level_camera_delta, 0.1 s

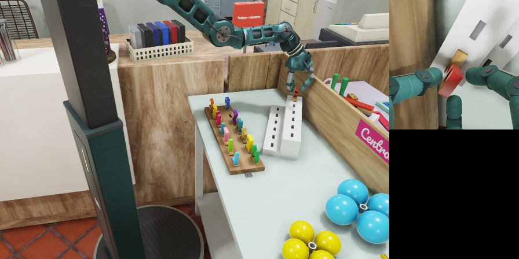R 413 536 1089, 12 99 7, -95 9 31, 30, tips 0 -23 152, 20 12 153, -20 12 153. Base. Camera 677, 0 56 83, 100 1 0

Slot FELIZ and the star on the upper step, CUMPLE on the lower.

R499494499500501500501t500501500i500500499m500500499 B500500500
